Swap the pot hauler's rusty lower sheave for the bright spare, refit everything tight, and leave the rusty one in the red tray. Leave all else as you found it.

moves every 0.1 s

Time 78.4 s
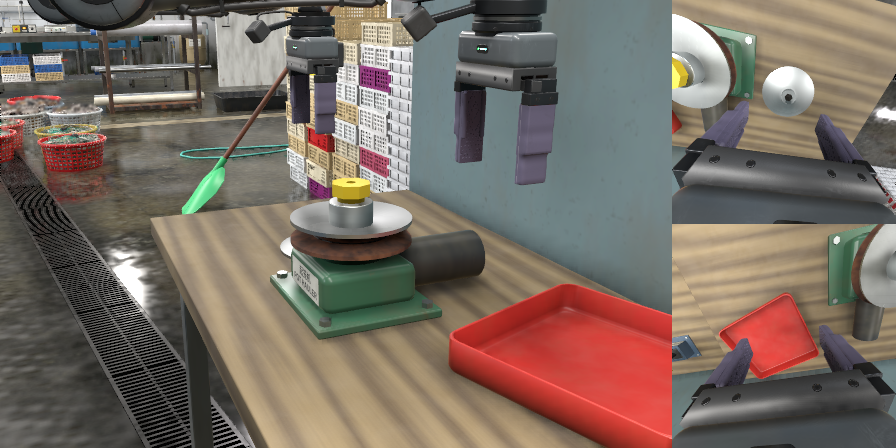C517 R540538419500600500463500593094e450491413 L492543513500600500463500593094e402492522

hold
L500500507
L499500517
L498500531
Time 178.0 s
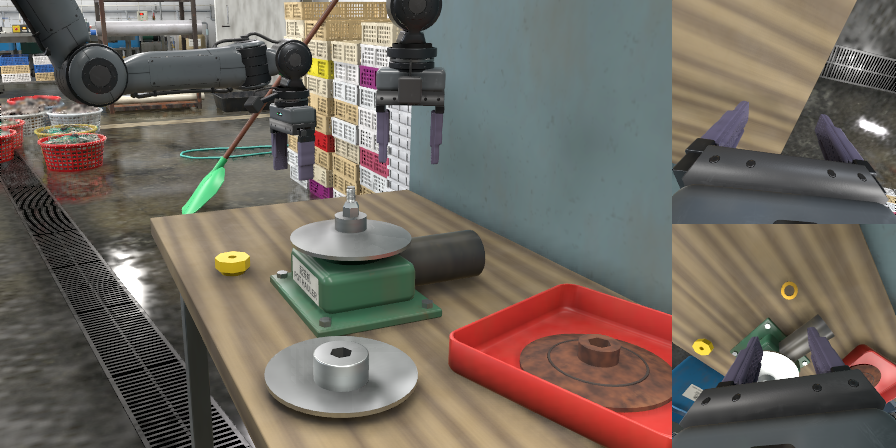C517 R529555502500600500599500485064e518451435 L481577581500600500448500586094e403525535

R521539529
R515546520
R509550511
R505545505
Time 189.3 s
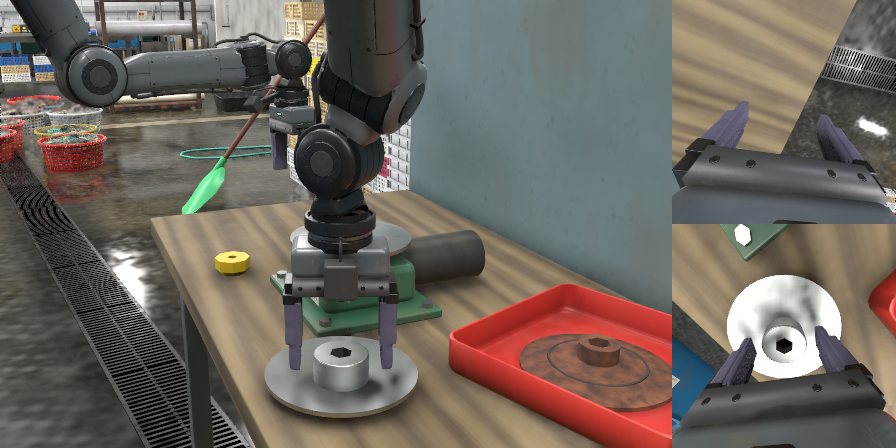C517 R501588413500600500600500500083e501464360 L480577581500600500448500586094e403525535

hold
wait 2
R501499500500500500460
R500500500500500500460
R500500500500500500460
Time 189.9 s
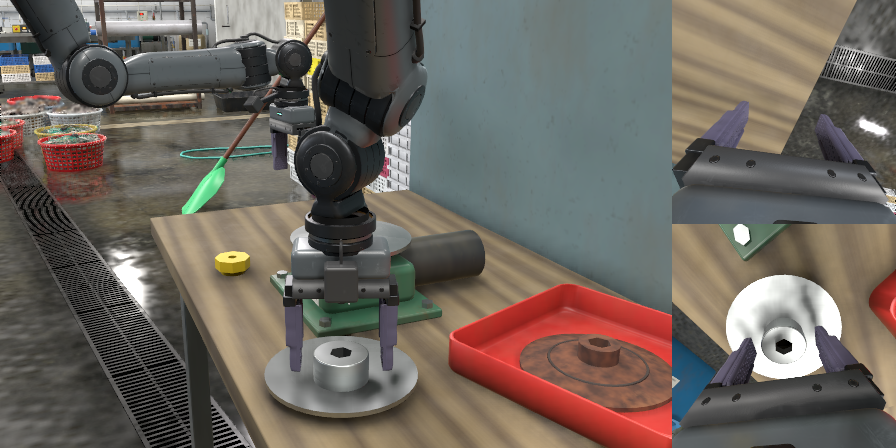C517 R501588412500600500600500500083e501464360 L481577581500600500448500586094e403525535

hold
hold
R500500500500500500460
R500500500500500500460
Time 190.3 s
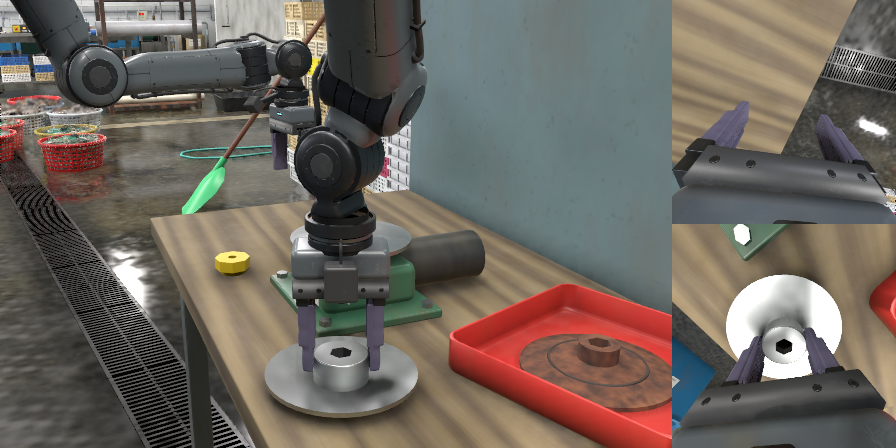C517 R501588412500600500600500500057e501464360 L480577581500600500448500586094e403525535

R500500500500500500490
R500494500500500500490
R500484500500500500490
R502468501500500500500
R503450501
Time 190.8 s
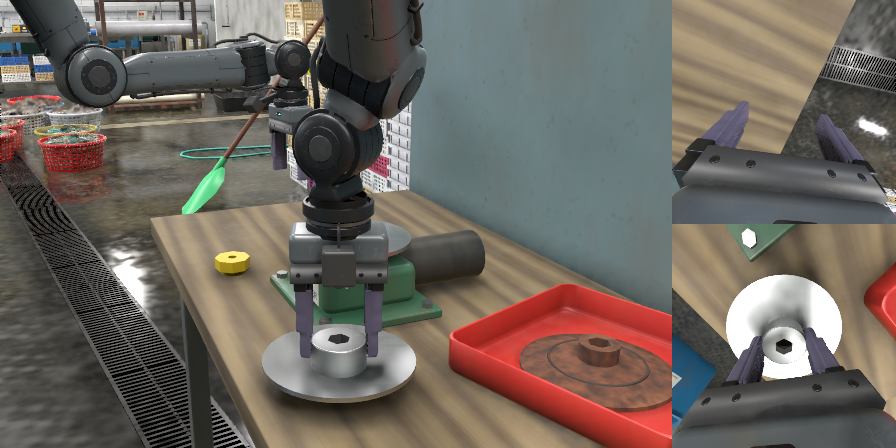C517 R501582412500600500600500500057e500461357 L480577581500600500448500586094e403525535

R502443504
R502444509
R503447517
R504450525500499500500
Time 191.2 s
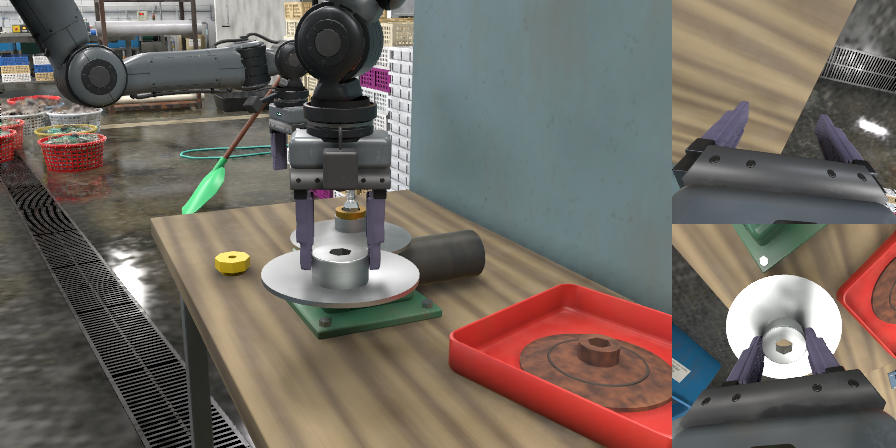C517 R501559416500600500600500499057e496454352 L480577581500600500448500586094e403525535

R505457533
R506465541500499500500e530490531
R507473548500498500500
R508481552e535492548
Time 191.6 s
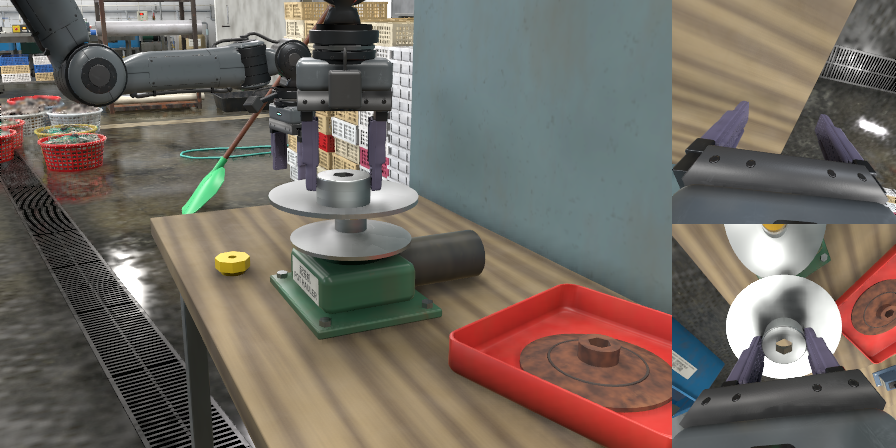C517 R503544433499600499600501502057e507451365 L480577581500600500448500586094e403524535

R507488553501498500500e532489553
R507492553501498499500e528482557 Le500502501
R507495551500498499500e522485557 Le500501499
R507499549500498500500e516493552
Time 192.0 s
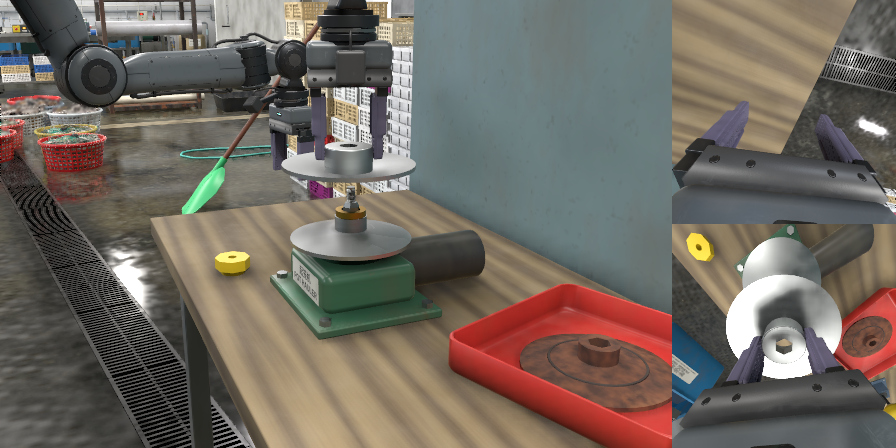C517 R504542457500600499600500504057e518446391 L480577581500600500448500586094e403525535

R505504539e510500540
R503508522501499500500
R502508509
hold
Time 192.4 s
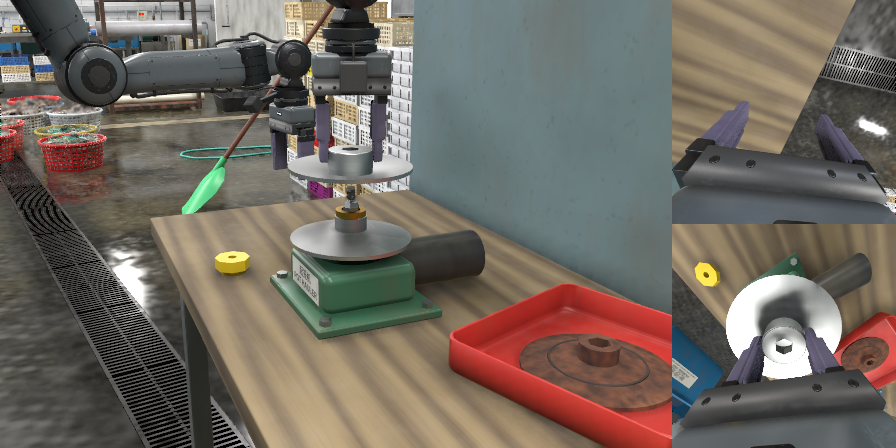C517 R505546468500600500600500506057e521447403 L480577581500600500448500586094e403525535

hold
hold
hold
hold
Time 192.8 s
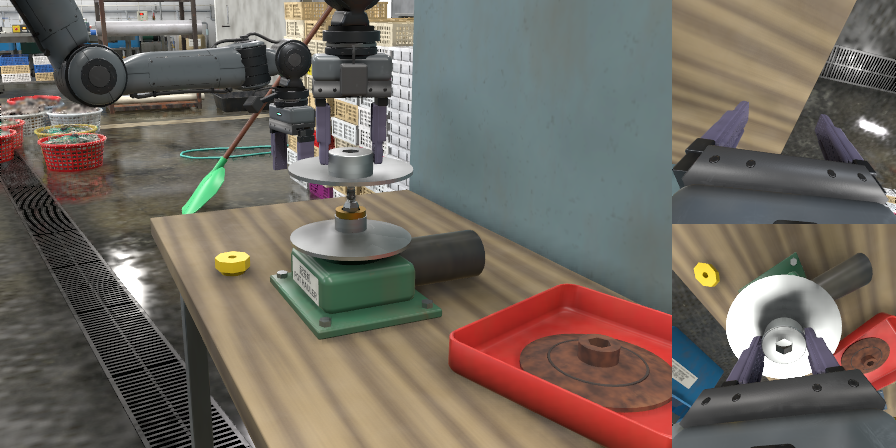C517 R505547468500600500600500506057e521448403 L480577581500600500448500586094e403525535

R501505500
R502513500
R501518500
R501518500
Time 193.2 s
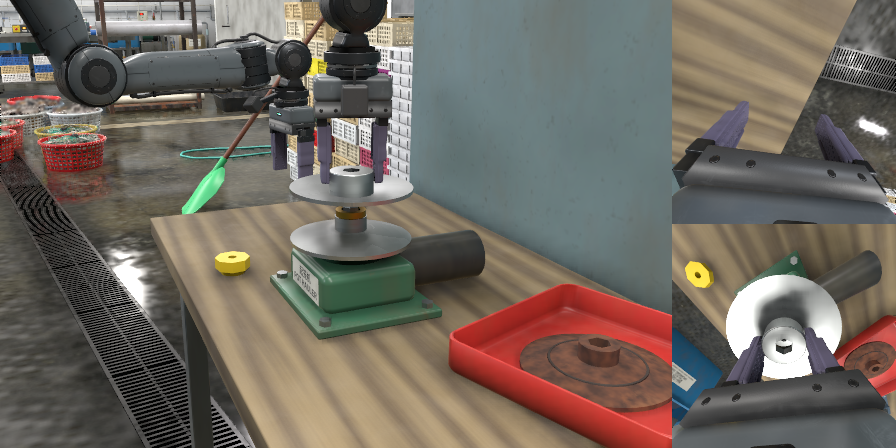C517 R505554468499600500600501506057e520451404 L480577581500600500448500586094e403525535

R500518500
R500516500
R501512500
R501508499
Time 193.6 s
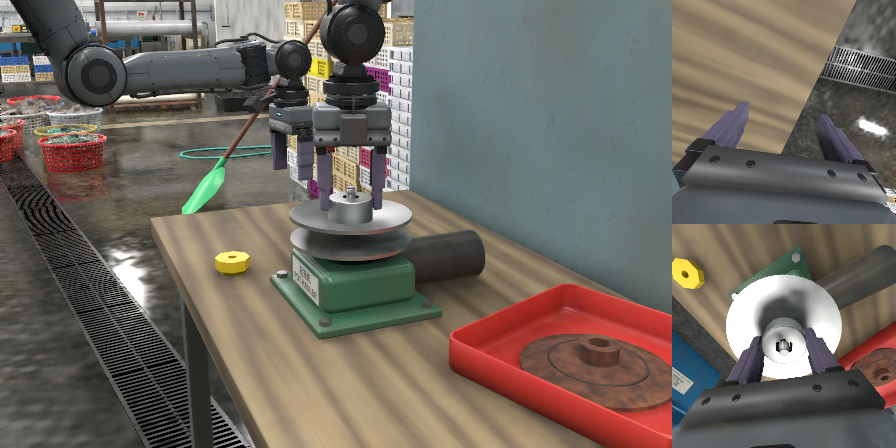C517 R505562468500600500600500506057e520456406 L480577581500600500448500586094e403525535

R501503500
hold
hold
R501501500499500500516
hold
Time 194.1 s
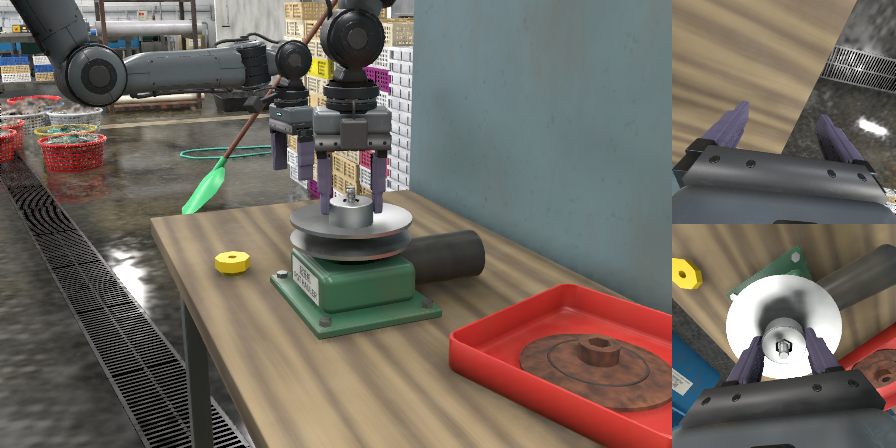C517 R505563468500600500600500506057e520457406 L480577581500600500448500586094e403525535

hold
hold
hold
R499501499500500500500
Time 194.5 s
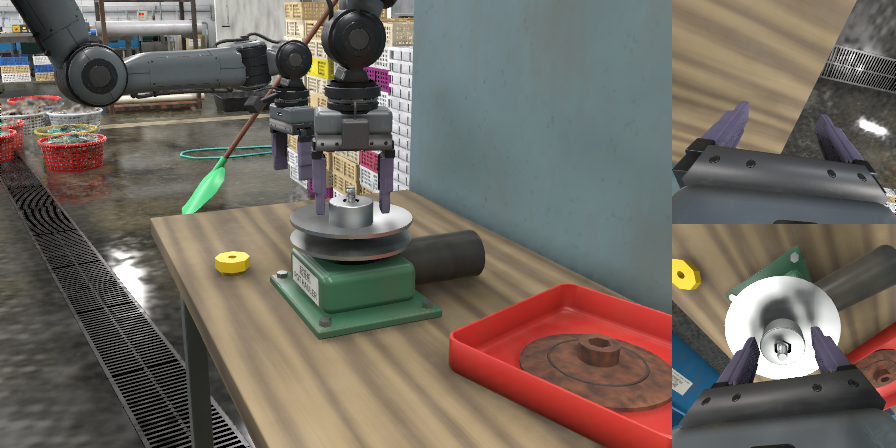C517 R506563468500600500600500506073e520457406 L480577581500600500448500586094e403525535

R499494499
R500484500
R500475501
R498471501500498500500e501481498
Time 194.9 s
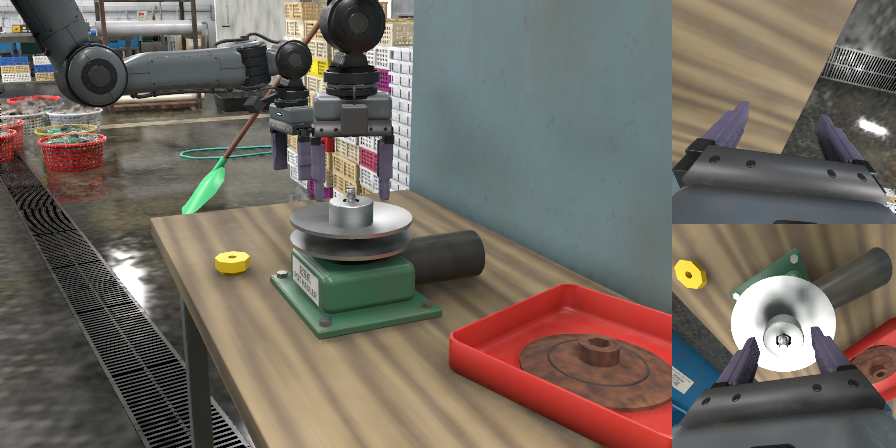C517 R505557468500600500600500506073e520454405 L480577581500600500448500586094e403525535

R489474507500491500500
R476483515500480500500
R465492523500471500500
R459497528499465500500
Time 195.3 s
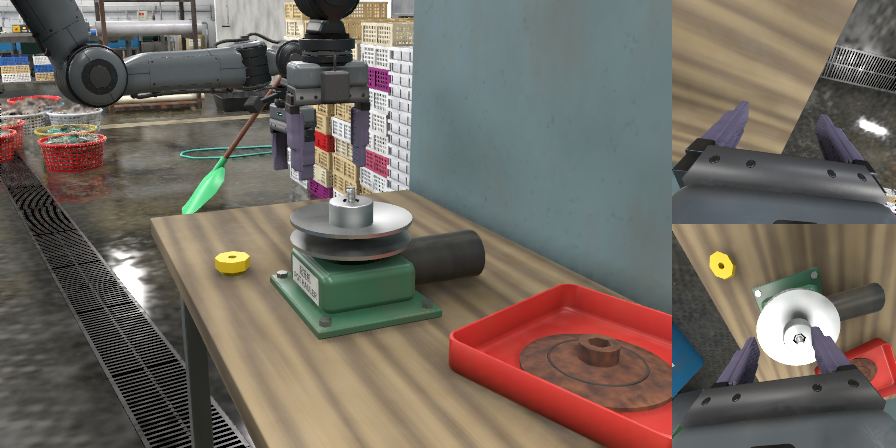C517 R496549474500600500594500533073e521449412 L480577581500600500448500586094e403525535

R457502529499463500500
R456506529500463501500
R457512528500464501500
R460520526500466500500e489510549
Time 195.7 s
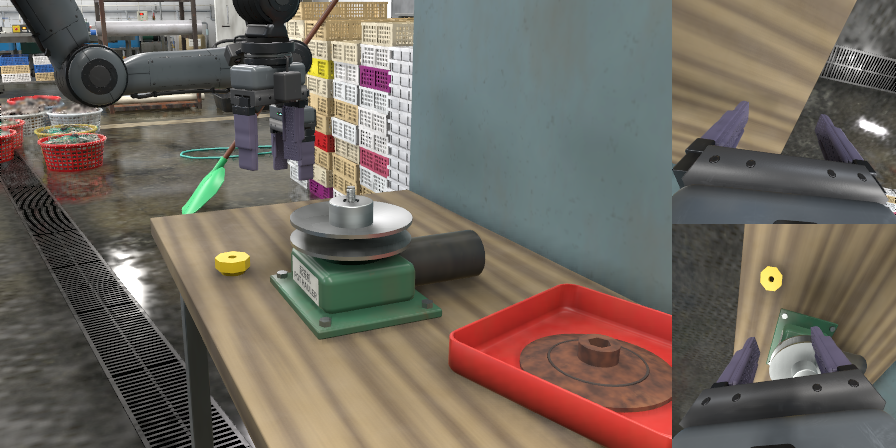C517 R476552486500600499562500579073e518452434 L481577581500600500448500586094e403525535

R466529523501471500500
R472538518500477501500
R480544512500483500500
R489545508501490500500
